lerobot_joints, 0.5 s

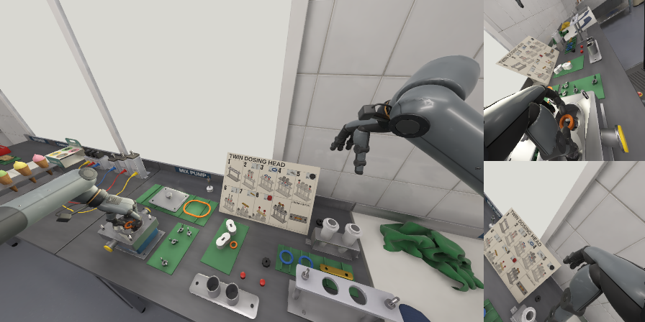R joints 42 76 -8 125 73 -97 48, 530 -276 423, 0 0 -100, 100 0 0, 96, tips 17 -13 122, 29 106 123, 6 107 125, -18 107 121. L joints 26 79 -31 80 119 -75 -80, 512 452 110, -1 0 -100, -25 97 0, 12, tips 17 -26 108, 26 -65 110, 6 -45 65, -13 -42 58. Torso joints 705. Base. Camera 139 3 660, 83 3 -55, 4 -100 0
{"right_j1.pos": 42.0, "right_j2.pos": 75.6, "right_j3.pos": -8.2, "right_j4.pos": 125.4, "right_j5.pos": 72.9, "right_j6.pos": -96.8, "right_j7.pos": 47.7, "right_grip.pos": 100, "right_thumb_x.pos": 16.8, "right_thumb_y.pos": -12.7, "right_thumb_z.pos": 121.9, "right_index_x.pos": 29.1, "right_index_y.pos": 106.0, "right_index_z.pos": 123.5, "right_middle_x.pos": 5.6, "right_middle_y.pos": 107.0, "right_middle_z.pos": 124.6, "right_ring_x.pos": -18.0, "right_ring_y.pos": 106.8, "right_ring_z.pos": 121.1, "left_j1.pos": 26.1, "left_j2.pos": 79.2, "left_j3.pos": -30.8, "left_j4.pos": 80.1, "left_j5.pos": 119.4, "left_j6.pos": -74.6, "left_j7.pos": -79.8, "left_grip.pos": 13, "left_thumb_x.pos": 17.5, "left_thumb_y.pos": -25.9, "left_thumb_z.pos": 107.9, "left_index_x.pos": 25.6, "left_index_y.pos": -64.7, "left_index_z.pos": 109.8, "left_middle_x.pos": 5.6, "left_middle_y.pos": -44.8, "left_middle_z.pos": 64.9, "left_ring_x.pos": -13.4, "left_ring_y.pos": -41.9, "left_ring_z.pos": 58.1, "t1.pos": 705.3, "forward.pos": 0.0, "left.pos": 0.0, "turn_left.pos": 0.0}

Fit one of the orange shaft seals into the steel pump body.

{"right_j1.pos": 42.1, "right_j2.pos": 75.6, "right_j3.pos": -8.2, "right_j4.pos": 125.4, "right_j5.pos": 72.9, "right_j6.pos": -96.8, "right_j7.pos": 47.7, "right_grip.pos": 100, "right_thumb_x.pos": 16.8, "right_thumb_y.pos": -12.7, "right_thumb_z.pos": 121.9, "right_index_x.pos": 29.1, "right_index_y.pos": 105.9, "right_index_z.pos": 123.5, "right_middle_x.pos": 5.6, "right_middle_y.pos": 107.0, "right_middle_z.pos": 124.6, "right_ring_x.pos": -18.0, "right_ring_y.pos": 106.8, "right_ring_z.pos": 121.1, "left_j1.pos": 28.4, "left_j2.pos": 75.9, "left_j3.pos": -32.2, "left_j4.pos": 76.9, "left_j5.pos": 118.8, "left_j6.pos": -77.7, "left_j7.pos": -78.4, "left_grip.pos": 0, "left_thumb_x.pos": 18.1, "left_thumb_y.pos": -27.5, "left_thumb_z.pos": 106.6, "left_index_x.pos": 25.5, "left_index_y.pos": -60.6, "left_index_z.pos": 107.7, "left_middle_x.pos": 5.6, "left_middle_y.pos": -44.9, "left_middle_z.pos": 64.9, "left_ring_x.pos": -13.3, "left_ring_y.pos": -41.6, "left_ring_z.pos": 58.4, "t1.pos": 705.3, "forward.pos": 0.0, "left.pos": 0.0, "turn_left.pos": 0.0}
